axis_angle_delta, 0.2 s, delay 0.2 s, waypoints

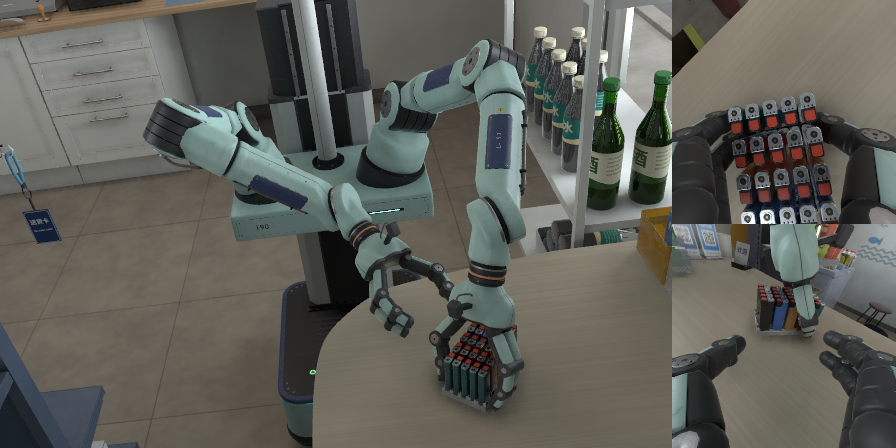R 666 177 914, 78 51 -37, 59 -79 15, 102, tips 0 -63 177, 15 61 178, -15 61 178. L 816 224 877, 36 -24 -90, -69 -72 -9, 79, tips 0 47 176, 15 -61 178, -15 -48 179. Camera 1603 95 1772, -82 -5 -57, 3 99 -13

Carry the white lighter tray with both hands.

right position: 0.0 -0.1 0.1; gripper: 10.2; thumb: 0.0 0.0 0.0; index: 0.0 0.0 0.0; middle: 0.0 0.0 0.0
left position: 0.6 1.0 0.2; rotation: -0.01 0.00 1.00 16.6; gripper: 6.4; thumb: 0.0 -0.9 -0.1; index: 0.0 -0.1 0.0; middle: 0.0 1.5 -0.1
